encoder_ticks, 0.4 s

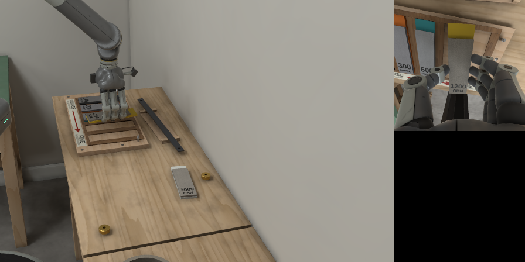R joints -61 26 -30 112 7 55 65, 451 304 97, -3 4 -100, 50 -87 -5, 44, tips 0 -35 175, 30 32 178, 0 32 178, -30 33 178. Torso joints 750. Base. Camera 871 -1307 911, -6 88 -47, 100 9 4
1350,2347,1708,3322,2125,2671,2786,44,0,-35,175,30,32,178,0,32,178,-30,33,178,750,0,0,2048

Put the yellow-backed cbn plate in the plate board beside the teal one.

1331,2408,1722,3293,2161,2682,2863,29,0,-7,165,30,17,174,0,16,174,-30,16,174,751,0,0,2048
